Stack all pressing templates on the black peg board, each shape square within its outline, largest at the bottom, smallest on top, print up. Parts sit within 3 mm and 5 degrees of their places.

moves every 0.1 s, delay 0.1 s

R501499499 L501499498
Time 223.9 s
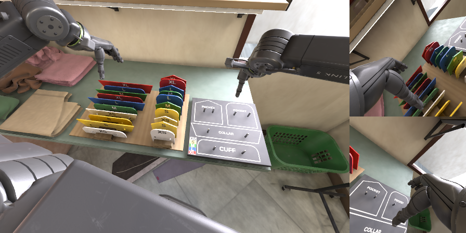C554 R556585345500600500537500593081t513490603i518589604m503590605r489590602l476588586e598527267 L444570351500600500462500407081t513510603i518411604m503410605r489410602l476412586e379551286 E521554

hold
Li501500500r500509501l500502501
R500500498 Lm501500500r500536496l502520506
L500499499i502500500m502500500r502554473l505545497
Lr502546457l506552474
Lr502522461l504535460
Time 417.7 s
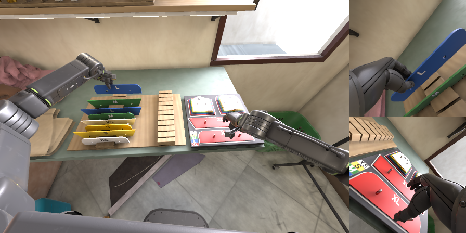C551 R555624333509599509490492599072t513497604i518581605m503581605r489582602l476582589e614582259 L419612390488599500501501400000t513468604i521456605m507457605r492467550l483466545e395567297 E504551

R489475511520494491500 L564475490501508485500
R489479511521493491500 L566477489501508484500
R489481511521493491500 L568479489500508484500
R488483510521493491500 L568482488499508484500
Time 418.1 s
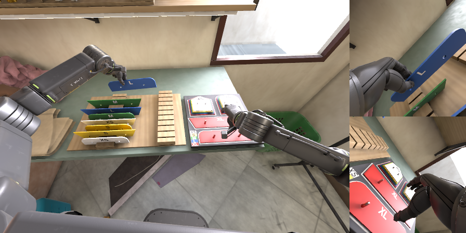C551 R553616338517594529482474595072t513497604i518581605m503582605r489582602l477581589e613583260 L438605387502600502494502400000t513468604i521456605m507457605r492466548l482466543e396566298 E504551

R488483510521493490500e495506504 L569485487498508485500r500499499l500499500
R487484509521493490500 L569488485498508485500
R487483508521494490500 L569491485497507486500
R486483507521494490500 L569493484496507486500
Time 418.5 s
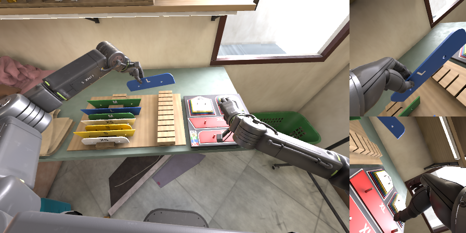C551 R548610342525580554470453583072t513497604i518581605m503582605r489582602l477581589e611586261 L464600382521598498484501401000t513468604i521456605m507457605r492465547l482465543e403568302 E504551

R486483506521494490500 L569494484495507487500
R484483505521494490500 L569495483494507487500
R483484503521494490500 L568496483494507488500
R482484501521495489500 L568497483494507488500
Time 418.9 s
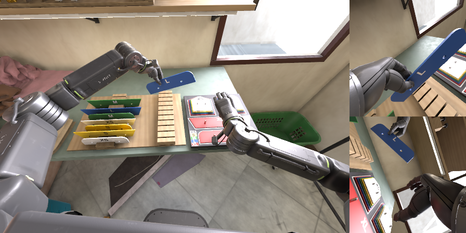C551 R543604345529562573458440568072t513497604i518581605m503582605r489582602l477581589e608590262 L487598377534594490477498403000t513468604i521456605m507457605r492465547l482465543e412570307 E504551

R481483500521495489500 L568498483494507488500
R480483499521496489500e489509508 L568499483494507489500
R479483499521496489500 L567500483493507489500
R480483501520496489500 L561501484494506490500
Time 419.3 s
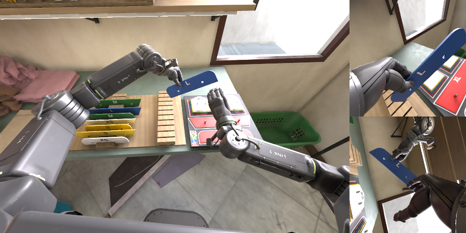C551 R538599346531543585448433553072t513497604i518581605m503582605r489582602l477581589e605592263 L507598372543589481469494405000t513468604i521456605m507457605r492465547l482465543e421571310 E504551

R482485505519496489500 L553501485494505491500
R488489511516497491500 L540500488496504493500
R493493515512498494500 L529499491
R497496513507499496500 L516499495499501497500
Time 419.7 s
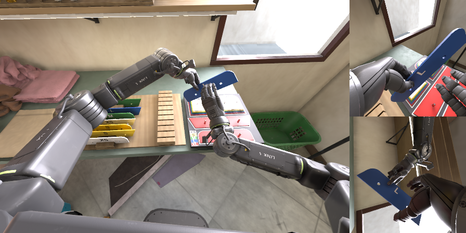C551 R533593349532521593438430537072t513497604i518581605m503582605r489582602l477581589e602595265 L524598367549583473463491407000t513468604i521456605m507457605r492465547l482465543e433573312 E504551

hold
hold
hold
L499499498
hold
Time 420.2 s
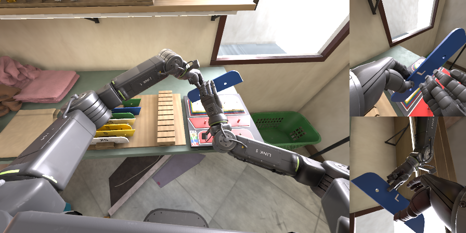C551 R533593351532516594436430533072t513497604i518581605m503582605r489582602l477581589e601595267 L527598366550582472463491408000t513468604i521456605m507457605r492465547l482465543e436574312 E504551

R499501501500499502500
R499504506500499504500
R500507513500498506500
R503508521500499505500 Lt503480491i497508497m497511494r499499499
R505507524
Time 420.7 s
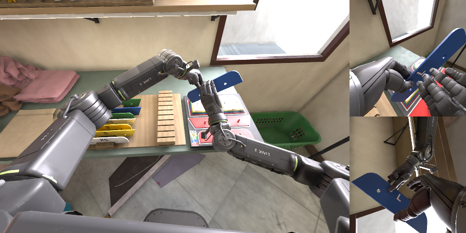C551 R533594354530517594439428532072t513497604i518581605m503582605r489582602l477581589e599596268 L527598366550582472463491408000t513468604i521456605m507457605r492465547l482465543e436574312 E504551

R506505523
R505502517t500507500i500494500m500494500r501494500l500495502 Li498510496m500509496
R504500509t500512500i500489500m500489500r501489500e500495505
R502498503t500506501i500498500m500499500r500494500
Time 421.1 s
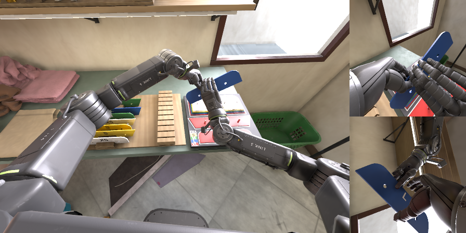C551 R535596362529518594440427532066t513500604i518578605m503579605r489579602l477578590e598596269 L527598366550582472463491408000t514467604i520454606m504458605r491464547l482465543e436574312 E504551

Rt500502500i500499500m500499500r500499500 Lt501481492
Ri500499500m500496500r500497500l500497500
Rt500505500i500496500m500496500r500495500l500495500
Rt500511500i500494500m500496500l500496500
